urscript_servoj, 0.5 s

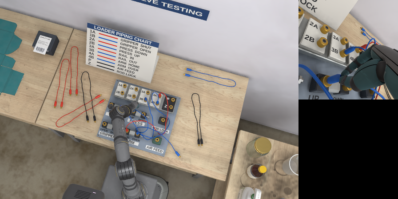R joints -37 16 -9 101 -41 52 80, 496 142 92, -3 -7 -100, 87 -49 1, 0, tips 11 36 104, 14 47 105, 6 37 55. Torso joints 496. Base. Camera 31 -60 1957, 28 7 -96, 29 -96 2
servoj([-0.6487, 0.2874, -0.1507, 1.7637, -0.7099, 0.9149, 1.3934])
rq_move(255)
set_thumb([0.011, 0.036, 0.104])
set_index([0.014, 0.047, 0.105])
set_middle([0.006, 0.037, 0.055])
set_torso([0.496])
set_base([0.000, 0.000, 0.0000])

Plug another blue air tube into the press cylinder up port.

servoj([-0.6521, 0.2867, -0.1451, 1.7590, -0.6995, 0.9318, 1.3859])
set_thumb([0.013, 0.039, 0.103])
set_index([0.014, 0.043, 0.104])
set_torso([0.495])
set_base([0.000, 0.000, 0.0001])
